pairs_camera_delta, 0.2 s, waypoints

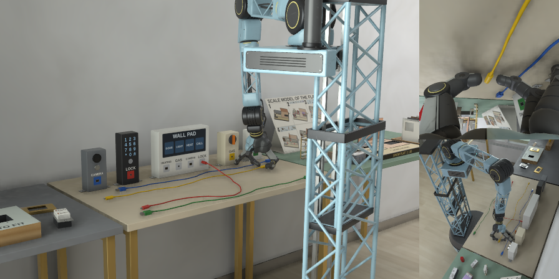R 243 122 2617, 21 81 55, -80 -18 57, 27, tips 0 -26 158, 30 124 157, 0 24 160, -30 125 157. Base. Camera 638, 1 -98 -20

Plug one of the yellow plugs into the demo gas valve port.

position x=-1 y=+2 z=+1 rotation rx=+0.0 ry=-0.2 rz=+0.1 grip=-1 thumb thumb_x=+0 thumb_y=+0 thumb_z=+0 index index_x=+0 index_y=+1 index_z=+0 middle middle_x=+0 middle_y=+0 middle_z=+0 ring ring_x=+0 ring_y=+0 ring_z=+0 | base forward=+0 left=+0 turn_left=+0.0
